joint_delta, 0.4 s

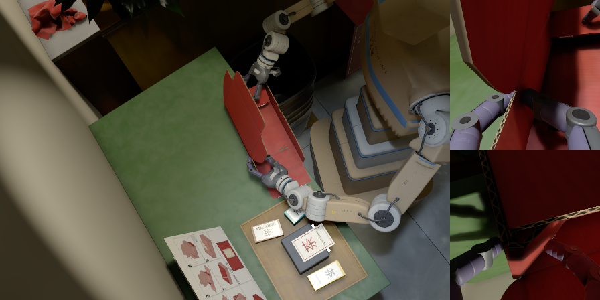R joints 32 20 -29 98 -53 -50 -4, 518 -109 914, 61 40 -68, -25 91 32, 41, tips 0 -30 146, 0 28 146. L joints 38 35 -51 75 -27 14 119, 539 125 914, 52 -80 -30, -86 -49 -18, 0, tips 0 4 145, 0 -10 146. Torso joints 539. Base. Camera 511 689 2549, 7 -35 -93, -97 19 -14

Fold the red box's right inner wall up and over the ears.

R543470453468465413495499t500500500i500499500 L499499498496498500499500t500483491i500531481
